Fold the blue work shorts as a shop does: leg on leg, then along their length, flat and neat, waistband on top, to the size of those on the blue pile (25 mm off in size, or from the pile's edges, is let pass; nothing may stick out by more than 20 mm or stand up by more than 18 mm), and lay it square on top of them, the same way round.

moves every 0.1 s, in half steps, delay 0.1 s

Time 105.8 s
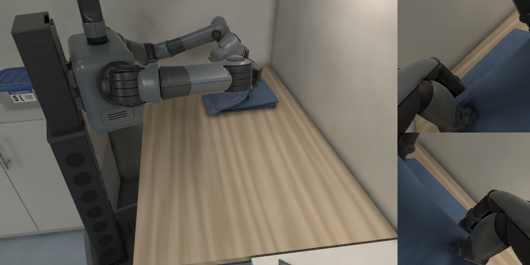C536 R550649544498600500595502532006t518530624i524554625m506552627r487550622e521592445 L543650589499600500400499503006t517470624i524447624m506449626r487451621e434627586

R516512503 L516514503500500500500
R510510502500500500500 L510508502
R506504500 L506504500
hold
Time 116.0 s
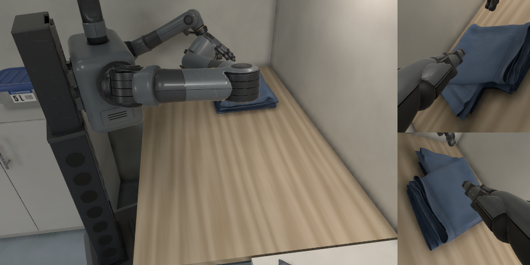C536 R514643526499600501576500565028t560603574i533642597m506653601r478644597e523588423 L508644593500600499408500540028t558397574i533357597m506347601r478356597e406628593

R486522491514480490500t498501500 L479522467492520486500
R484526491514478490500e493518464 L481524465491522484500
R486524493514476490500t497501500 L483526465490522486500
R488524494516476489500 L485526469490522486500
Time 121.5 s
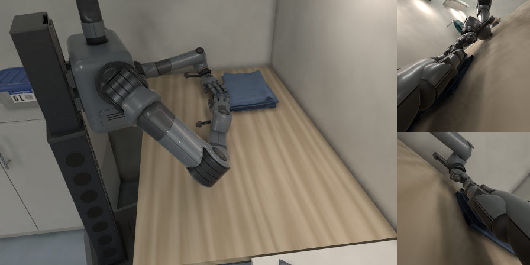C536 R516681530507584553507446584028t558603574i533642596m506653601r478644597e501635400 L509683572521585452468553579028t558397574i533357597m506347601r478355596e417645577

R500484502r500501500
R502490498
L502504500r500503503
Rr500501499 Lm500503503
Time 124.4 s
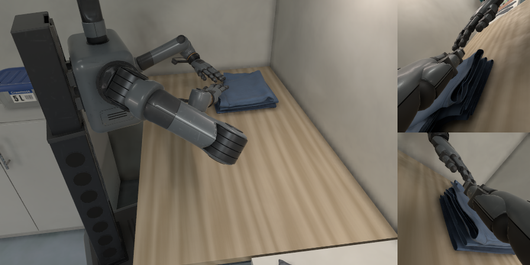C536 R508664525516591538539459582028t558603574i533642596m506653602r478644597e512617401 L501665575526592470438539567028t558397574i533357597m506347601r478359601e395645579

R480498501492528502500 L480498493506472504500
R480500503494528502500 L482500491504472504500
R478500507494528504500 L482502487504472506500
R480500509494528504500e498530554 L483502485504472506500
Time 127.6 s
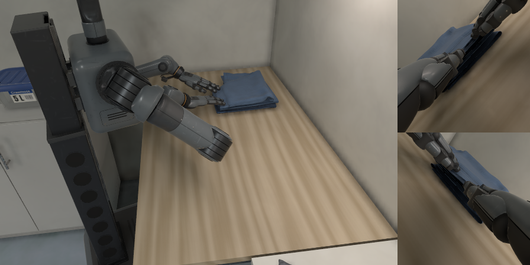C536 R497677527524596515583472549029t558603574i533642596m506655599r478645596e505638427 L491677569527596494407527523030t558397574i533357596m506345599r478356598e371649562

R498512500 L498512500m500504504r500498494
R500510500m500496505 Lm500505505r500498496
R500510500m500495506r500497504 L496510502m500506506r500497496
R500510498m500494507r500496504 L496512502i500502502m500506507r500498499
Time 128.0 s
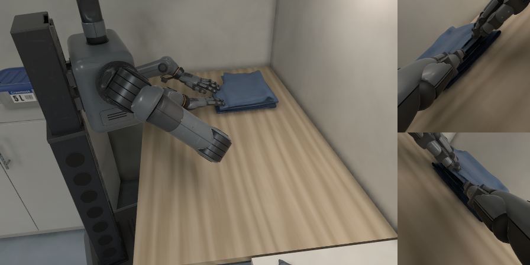C536 R497678527525596515582471549030t558603574i533642596m506656597r478647594e504639427 L491677569527596494407528522030t558397574i533356595m506344597r478354592e370649562

R500512498m500494508r501496505 L498512502m500507508r500499500
Rm500493508r501495505 L498512502i500503503m500508509r500500502
R500512500m500492509r501495506 L498512502m500509510r500502504
R500514500m500492509r501494506 L498514502i500504504m500509511r500503505
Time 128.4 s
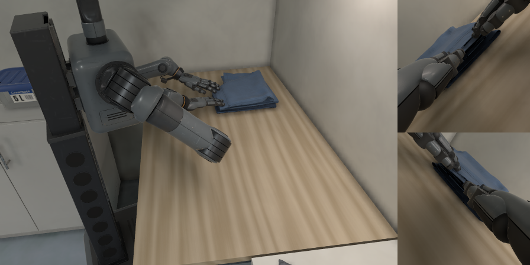C536 R497678527526595515582470549030t558603574i533642596m506656598r478646595e504639427 L491678569528596494407528522030t558397574i534356594m506344597r478352592e370649562

Rm500491510r501494506 L496514502m500510512r500503505
Rm500490511r501494507 L496514502i499504505m500511512r500503503
R498514498 L498516502m500512513r500503503
Rm500489512r501494508 Lm500512513
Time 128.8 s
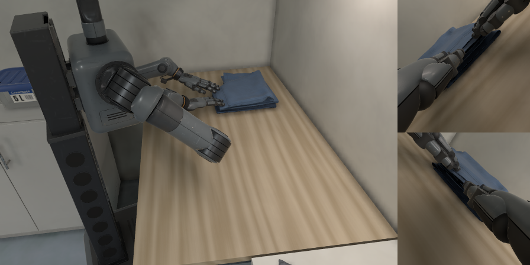C536 R497678527527595516582469549030t558603574i533642596m506656598r478646595e504639427 L491678569529596494407529522030t558397574i533357595m506345598r478355596e370649561

Rm500488512 L496516502m500512513r500502503
R500514500m500488513r501493508 Lm500513513
Rm500488513 Li499504504m500513514
Rm500488512r501494506 Lm500514514r500503502
Rm500488512r501493506
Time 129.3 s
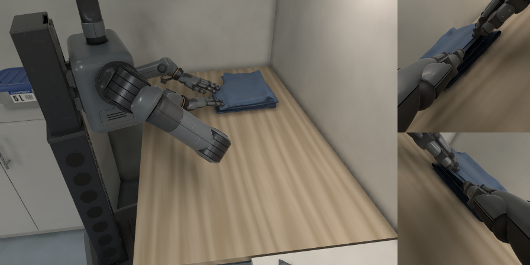C536 R497678527528595516581468548029t558603574i533642596m506654600r478645597e504639427 L491678569529595494407530522029t558397574i533357596m506345599r478355597e370649561

Lm500514514r500502502
Rm500488512 Lm500514514
hold
R500514500 L496514502i500502504m500515514
R500502500494502512500r501495506 L496504502500500512500
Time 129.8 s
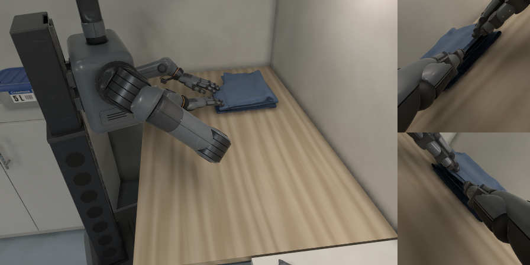C536 R497678527528595516581468548029t558603574i533642596m506654601r478644597e504639427 L491678569530595494407530522029t558397574i533358597m506346600r478356597e370649561

R502488500493502514500m500488512 L498492502500498512500m500515514
R504470502493502514500 L500476502501498514500m500514513
R510456504492504512500r500498503 L508462504501496514500i500500499r500499499
R524448507494508512500m500495504r500502498e513484516 L524454505500494512500i500498497m500508507
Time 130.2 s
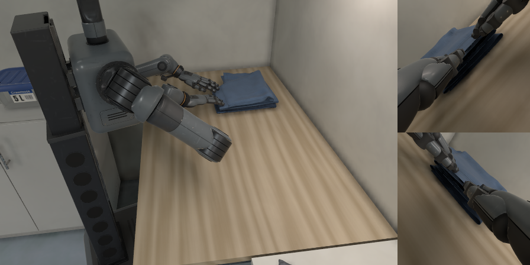C536 R497674527523596513583473549025t558603574i533642596m506647608r479640602e505639428 L491674569526596494406526522024t558397574i533360600m506353607r478357599e371649563

R542452512496510510500m500502498r500504495e517478515 L542454508500492508500m500502502
R561464516496508506500m500508493r500504495 L560464510500492506500i500498498m500495496r500499499
R571474517496508504500m500509491 L570474511502492506500i500499499m500489490
R573482517498508502500m500507493 L573480513502492504500
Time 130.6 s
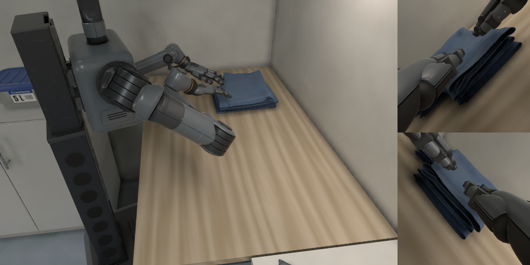C536 R505665530517598509588481544025t558603574i533642596m506646609r478643598e508635431 L499665571520598495403520517022t558397574i533358597m506358612r478356597e383649570

R571488517500506502500 L573486513500494502500m500493493
R573494517500506502500e512480506 L573492513500494502500
R573498517500508502500e512478512 L572496511502492502500
R573502517498508500500e511482516 L575500513502492500500
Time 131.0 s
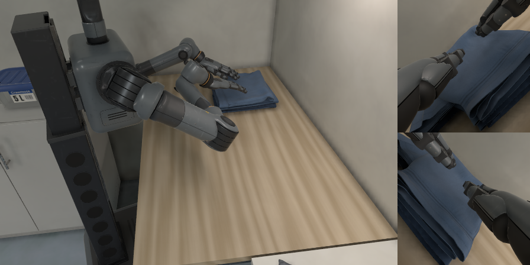C536 R521662534515599506590484540028t558603574i533642596m506653602r478644597e510631432 L516662574516599497402517512028t558397574i533357597m506348602r478356597e401649575

R573506517498508500500 L575504513500492500500m500500499
R573506519500508500500 L572508511500492500500
R569508518502508500500 L568510510502492500500
R559510514502506500500 L560510508502492500500
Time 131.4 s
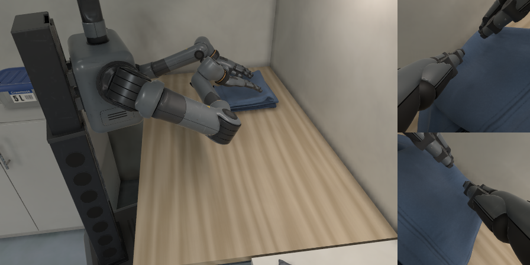C536 R538663537514599504593485534028t558603574i533642596m506653602r478644597e512628436 L532663577515599498401515506028t558397574i533357597m506348602r478356597e417647575

R546512510500504500500 L548510506
R534508507500504498500e504490512 L536508505500496498500
R522506505 L522506503
R510504502500502500500 L510504502
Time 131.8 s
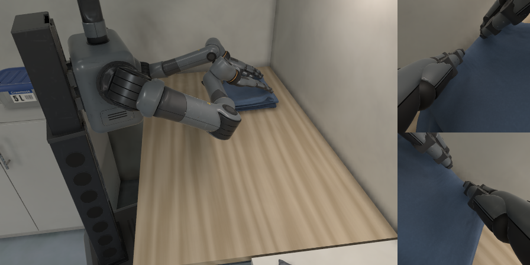C536 R549665540514599504594485530028t558603574i533642596m506653602r478644597e512626440 L544665579515599499401515501028t558397574i533357597m506347601r478356597e427645574

L502500500
hold
hold
hold
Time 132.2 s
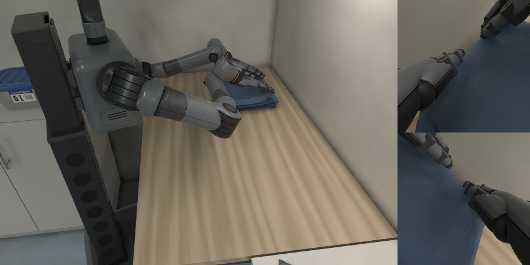C536 R550665540514599504594485529028t558603574i533642596m506653602r478644597e512626440 L545665579515599500401515501028t558397574i533357597m506347601r478356597e428645573

R500512500502500496500 L502514500500500496500
R500524500504498492500 L504528500502500492500
R500530500504498490500 L504534500502500492500
R500528500504500490500 L504530502500500492500
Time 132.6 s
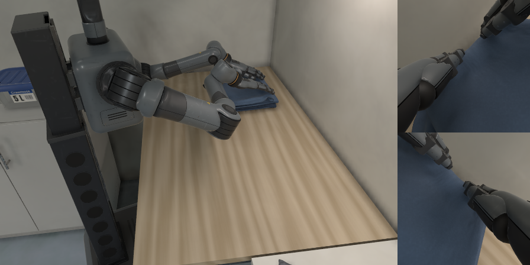C536 R550668540517598505594482530028t558603574i533643596m506653602r478644597e512627440 L545668579518598500402518501028t558397574i533357597m506347601r478356597e427646572

R500518500 L502518500500500494500
hold
hold
hold
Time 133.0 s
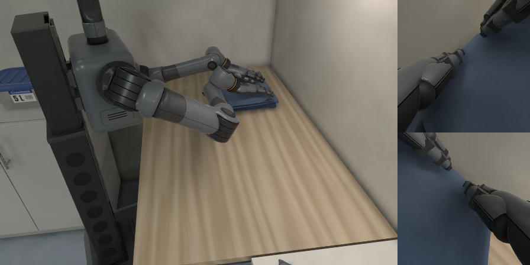C536 R550671540522597507593477530028t558603574i533643596m506653602r478644597e511629439 L546672579523597500403523501028t558397574i533357596m506347601r478355597e425648571

Lr500501501
Ri500499501m500500499
R500504500 L500502500
R498508500 L498506500
R498508500 L498510500
R498508498i500499502m500499501 L498510500i500501501
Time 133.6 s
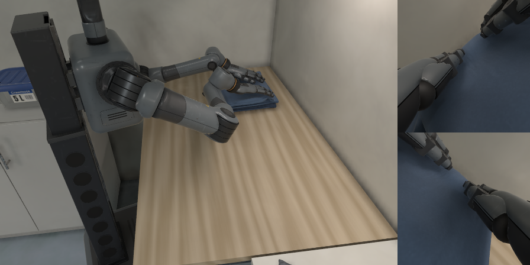C536 R550672540522597507593477530029t558603574i533643596m506653600r478644597e510629439 L546673579523597500403523501028t558397574i533357596m506347601r478356597e425648571

R498510498m500499502 L498510500
R500510500 L500512500m500500501
R500510500m500498503 L500510500i500502503r500501501
R500512498i500497503r500500501 L500508500
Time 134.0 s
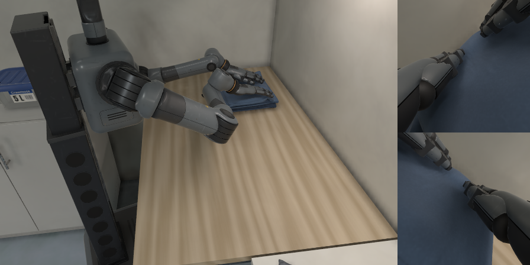C536 R550673540523597507593476530030t558603574i534644595m506655599r478645596e510630439 L545674579523597500403523501029t558397574i533357596m506347601r478355597e424649570

Rm500497504 L498510502r500501501
R500512498i500497504m500496505 L498510502
Ri500497504m500495505r500498502 L500512502i500501501m500502502
R500512498i499496504 L500512502i500501500r500502502
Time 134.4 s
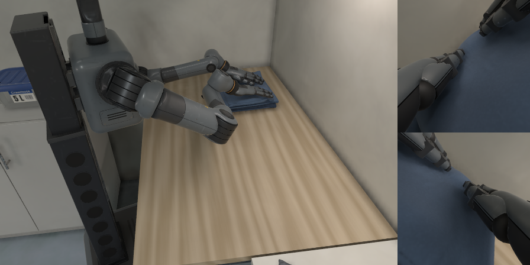C536 R549674540523597507592476530030t558603574i533644595m506655599r478646596e510630439 L545675579524597500403524501029t558397574i533357596m506346600r478355596e424649570

R500514498i500497503m500495506r500498502 L498514500
R500516498i500496503m500495506r500498502 Li500502501m500503503
Rm500494507 L498514502i500503502
Ri499496504r500497503 L498514502i500503503m500504504
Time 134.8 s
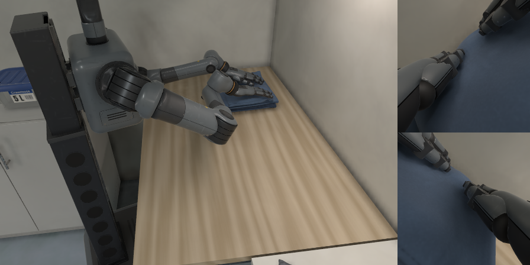C536 R549674540524597507592475530030t558603574i533643595m506655599r478645596e510631439 L545676579524597500403524501029t558397574i533356595m506345599r478355596e423649570

R500516500m500493507 Li500503504m500504505r500502503
Ri499497505m500493508 Li499504505
Rm500493508 Li500503505m500505506r500503504
Lm500505506
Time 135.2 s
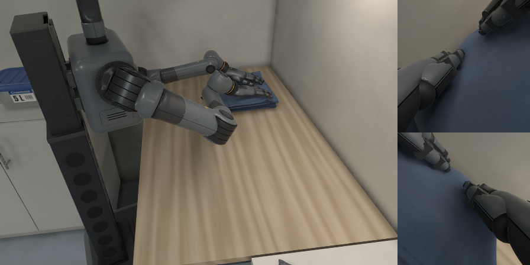C536 R549674540525597508592474529029t558603574i533643596m506654599r478645596e510631439 L545676579525597500403525501029t558397574i533357595m506345599r478355596e423650570

Ri499496504m500492508 L500514502m500505506
Rm500492508r500498503 Lm500505506r500503503
R502512498m500492508 L500510502m500506506r500503503
R502504498 L500502502m500506506r500503503
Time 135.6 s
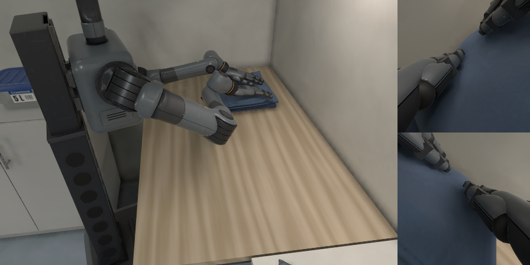C536 R549674540525596508592474529028t558603574i533643597m506653601r478645597e510631439 L545676579525597500403525501029t558397574i533357597m506346600r478356597e423650570

R504494500 L500490502i500503502
R504482502r500498502 L502476504
R502474510 L502466512m500503504
R503470522m500498503r500500499 L503460522i500499499m500501502r500500499
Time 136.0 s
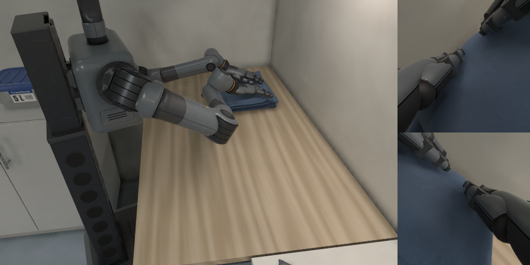C536 R550672540523597507593476529025t558603574i533641599m506649605r478643599e510630439 L545673579523597500403523501025t558397574i533360599m506350604r478358599e424649571

R499474536500500502500i500502498m500500501r500502498 L501468536i500498498m500497497r500498498
R496484548i500503497m500504496r500502498 L498484548i500498498m500496496
R494494554m500505494e492484554 L494494552m500497496
R492496558e488484556 L494496554i500499499
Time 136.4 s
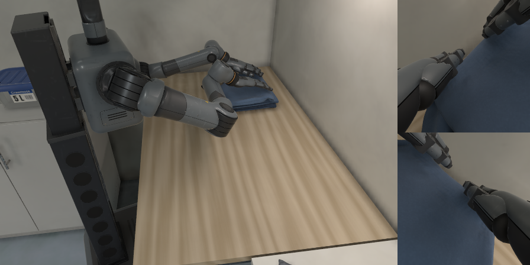C536 R549667548522597507593477529025t558603574i533642598m506648607r478644597e510628446 L545667586522598500402522501027t558397574i533358597m506348603r478356598e425645575

R494506546e486492545 L496506544
R497524524m500501499e489502524 L499524524m500501500
R500530508 L502532508m500501500
R502526502 L502528500m500496495
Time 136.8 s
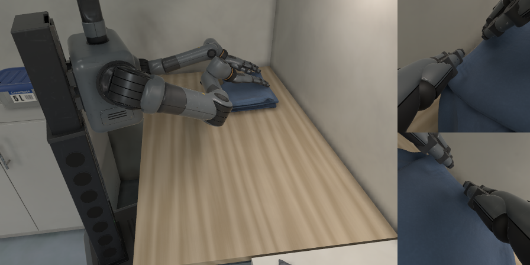C536 R548669558521597506593478530028t558603574i533643597m506652602r478644597e507626456 L544669596522598500402522501026t558397574i533358596m506351606r478356597e425643577

R500516500 L498518500
R498508500 L498508500m500494492
Lm500499498
L500500500m500499497
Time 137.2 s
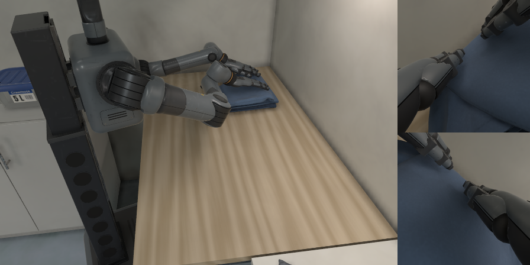C536 R548672558522597507593477529028t558603574i533643597m506653601r478644597e506627457 L544673596522597500403522501027t558397574i533357596m506349605r478356597e425644576

Lm500498496
Lm500494490
Lm500494489
R500504500m500499502 L500504502m500497495
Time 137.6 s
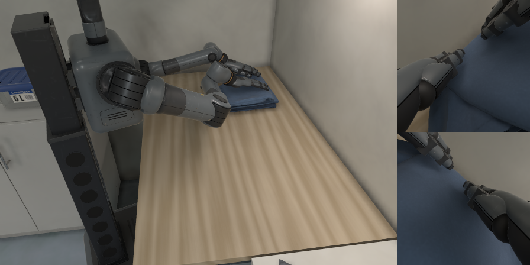C536 R548673558522597507593477529029t558603574i533643597m506654601r478644597e506627457 L544673596522597500403522501028t558397574i533357596m506347601r478356597e425644576

R498508500 L498508500m500501502
R498510500m500498502 L496512500m500500502
R498510498m500499501 L496512500m500502504
R498510498m500498501 L498512500
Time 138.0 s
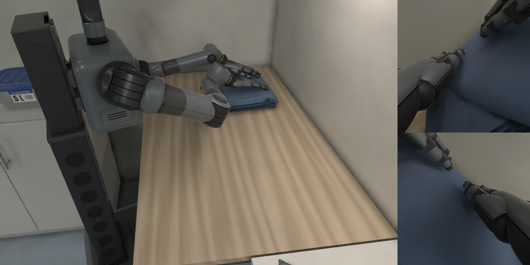C536 R548674558522597507593477530029t558603574i533643597m506654601r478645596e506627457 L544675596522598500402522501029t558397574i533357596m506345599r478356597e424644576

R498510498m500497503r500498502 L498512500
R500510498 L498512500i500501501m500502502
R500510498r500497503 L498512500i500501502m500503503
R500512498 L498512500i500502503
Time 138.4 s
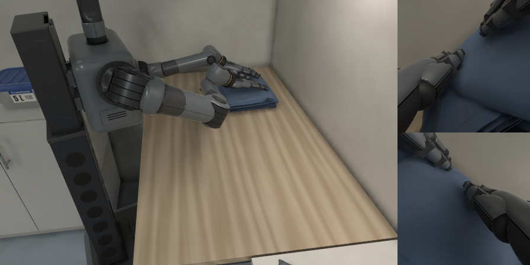C536 R548675558523597507592476530029t558603574i533643596m506654599r478646595e506628457 L543676596523597500403523501030t558397574i534356594m506345599r478356597e424645576

R500512498m500496505r500496504 L498512500m500504504
R500512498 L498514500i500503504
Ri500499501m500495506r500496504 L498516500m500505505
R500512498i500498501m500494507 Li499504505m500505506
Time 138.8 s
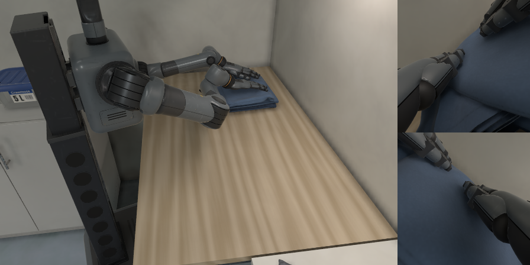C536 R547675558524597507592475530030t558603574i533644595m506655599r478645596e505628457 L543677596524597500403524501030t558397574i534355594m506345598r478356597e423645575

R500514498r500497504 L498516500i500503504m500506507
Rm500493507
R502514498i500499502m500493508 L498518500m500507508
Ri500498503m500492508r500496505 Li499504504
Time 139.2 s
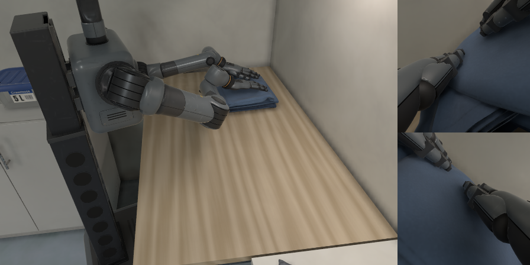C536 R547675558524597507592474530029t558603574i533643595m506655599r478645596e505629456 L543677596525597500403525501030t558397574i534355594m506345598r478356597e423645575

R502514498m500492509 L498516500m500508509
Li499506505
Rm500492509 Li499507507m500509510
Li499507507
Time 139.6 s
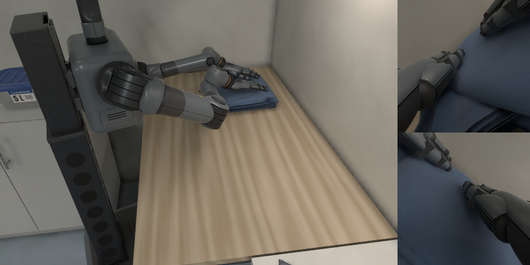C536 R547675558525597508592474530029t558603574i533643596m506654600r478645597e505629456 L543677596525597500403525501030t558397574i534356594m506345599r478356597e423645575

Rm500491509 Li499507507m500509510
Rm500491510 Li499507508m500509510
Li499507508m500509510
Rm500491510 Lm500510510
Li499506507
R502508498m500490510 L496514500
R500484498 L494488500
R500456496498502510500 L492460500498500510500m500509509
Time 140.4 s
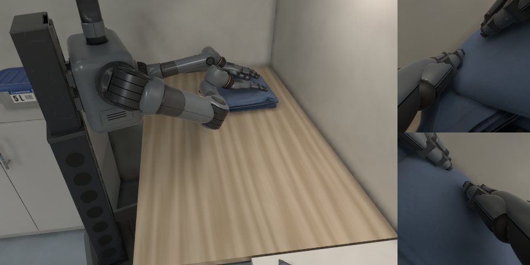C536 R547675558525597508592474530028t558603574i533642597m506653601r478644597e505629456 L543676596526597500403526501028t558397574i533358597m506347601r478356597e423645575

R498436496498502510500i500500501 L492440500
R496434498i500501499m500499500r500501498 L494436498500500506500i500499499m500502502
R496460500i500501499m500506494r500503497e510480502 L496460496i501495495m500494494
Ri500500499m500508492r500503497e506488502 Li501495495m500492492
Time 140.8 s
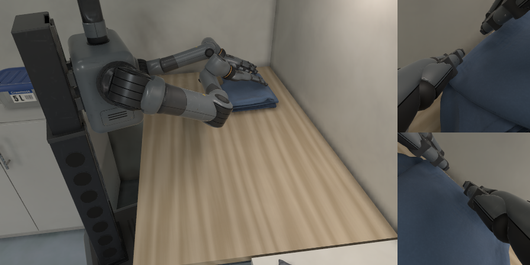C536 R546664557520598507593479530024t558603574i533642597m506644610r478641600e508626456 L541665596521598500402521501021t558397574i533363602m506356610r478356597e423642578

R502500500i500499500m500506494 L502500500
Rm500503497 Li500499498m500497497
Ri500503496
hold
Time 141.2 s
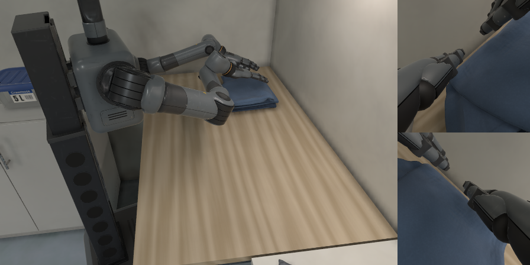C536 R546662557520598506593479530026t558603574i533638602m506652602r478644598e508624456 L541664596520598500402520500028t558397574i533358597m506348602r478356597e423642579

R494498494 L494498500500502500500
R486496487500496500500 L484494499500504500500
R475492475500494500500 L470490499500506498500
R463486465500492500500 L458486498500508498500
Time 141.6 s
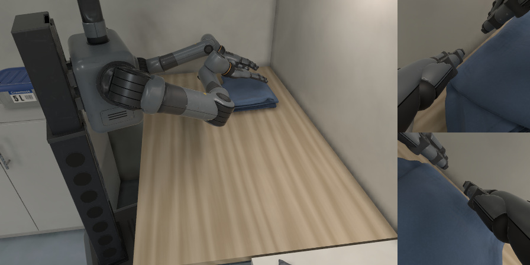C536 R545662556520598507593479531027t558603574i533640600m506653601r478644597e509625454 L540663596520598500402520502028t558397574i533358596m506347602r478356597e422642579

R450484456500490500500 L446484498500510500500
R442484448500488500500 L436484496500512500500
R438488444500488500500e506512442 L430486497500512498500
R436490442500488500500e504508444 L426488497498512498500
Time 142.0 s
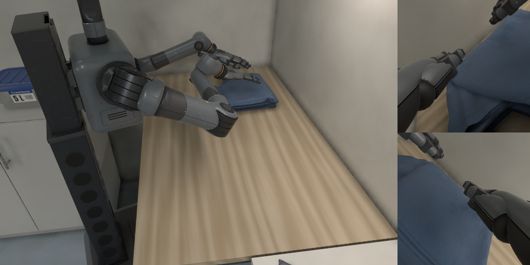C536 R534658546520598509590478537027t558603574i533640600m506653601r478644597e510628443 L528660595522598498403522509028t558397574i533358596m506347602r478356597e411642581

R434492444500488500500i500499500e500510446 L426492495498514500500
R432496444500488500500i500503496e496512448 L428496495500514500500
R434500444500488498500e494512448 L428500495500512500500
R432502444500486498500e492510448 L426504493498514498500
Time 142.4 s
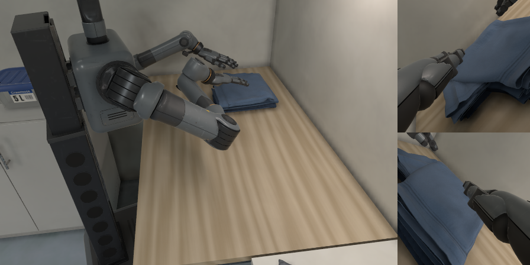C536 R520657534520597511586477545026t558603574i533638602m506653601r478644597e510631430 L512658594523597496405523519028t558397574i533358596m506347602r478356597e396642582

R432504444500486498500e490510450 L424506493498514498500
R432508444500488498500e488510452 L424508493498512498500
R432510446500488498500i500499500e486508454 L426510491498512498500
R432512448502486498500i500503496e484508453 L426512491498514498500
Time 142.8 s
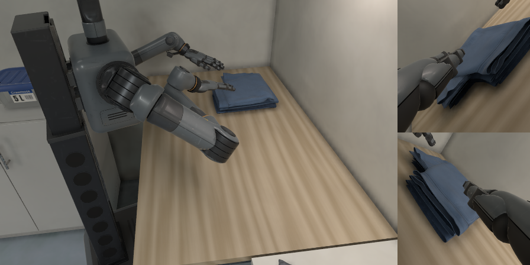C536 R505657522521597514581475554027t558603574i533640600m506653601r478644597e508633419 L495659592525597493408526528028t558397574i533358596m506347602r478356597e381641578

R436512452502488500500e486506458 L432514492498512498500
R445512460500490500500 L442512492498510500500
R459510469500492500500 L454512496498508500500
R471508477500494500500e461532471 L466510497498506500500
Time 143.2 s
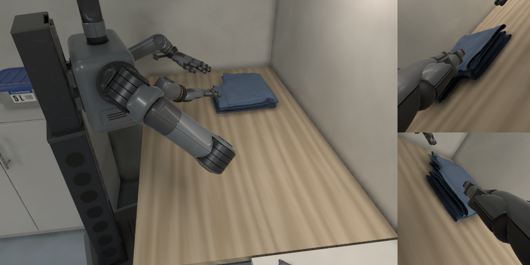C536 R491660512521596518575473560027t558603574i533640600m506653601r478644597e505635410 L480661590526596490411527536028t558397574i533358596m506347602r478356597e369641572

R482506487i500499500e449546476 L480506499
Ri500503496e470526491
hold
L502502500
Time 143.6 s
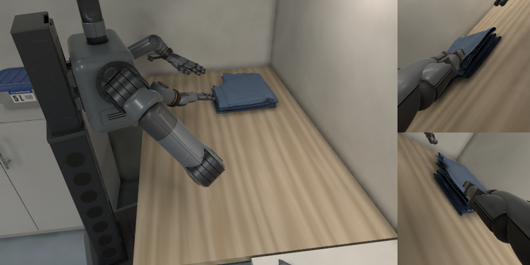C536 R486661508520596518573473562026t558603574i533638602m506653601r478644597e498641405 L475662590526596489412528538028t558397574i533358596m506347602r478356597e365641569

hold
Ri500499500
R500498498i500503496 L500498500
R500492500e500492500 L500492500e502494498
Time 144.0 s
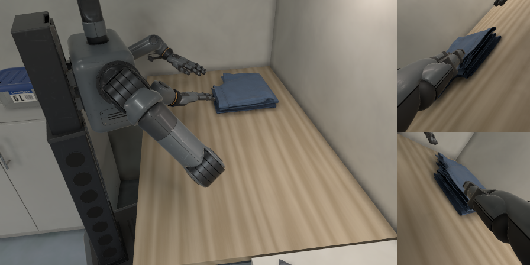C536 R486661508520596518573473562027t558603574i533639601m506653601r478644597e498641405 L475663590525596489412528538028t558397574i533358596m506347602r478356597e365641569

R500478500e500480502 L500478500e502482498
R500464500e500466502 L500464500e500468500
R500454500e500460502 L500454500e500458502
R500448500i500499500e500458504 L500448500e500456502
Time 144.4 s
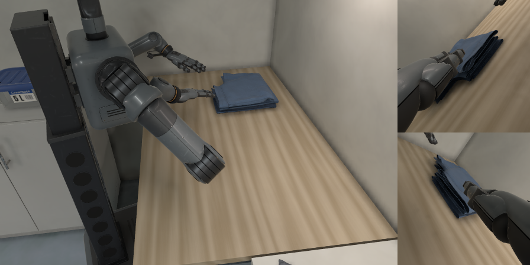C536 R486656508520596518573473562027t558603574i533640600m506653601r478644597e498637405 L476658590525596489412528538028t558397574i533358596m506347602r478356597e366637569

R500454500e500458502 L500454500e500458500
R500458500i500503496e500458500 L500458500e500458500
R500460500e500460500 L500460500e498458500
R500460500e500460500 L500460500e498460500
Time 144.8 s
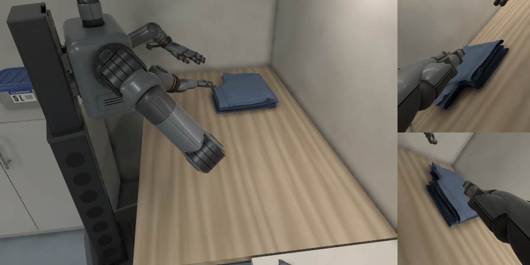C536 R486646508520596518573473562026t558603574i533638603m506653602r478644597e498627406 L476647590525596489412528538028t558397574i533358596m506347602r478356597e366627570

R500462500e500460500 L500462498e500462498
R500462500e500460500 L500462500e500460498
R500460498e500460500 L500460500e500460500
R500462498e500462500 L500460500e500460500
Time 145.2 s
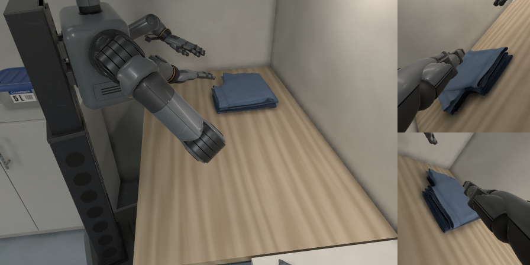C536 R487637508520596518573473562027t558603574i533640601m506653601r478644597e498618406 L475638590525596489412528538028t558397574i533358596m506347602r478356597e366618570

R500464500e500462500 L500464500e500462498
R500472500e498460498 L500472500e500462496
R500484500e498472496 L500486500e498476496
R500496500
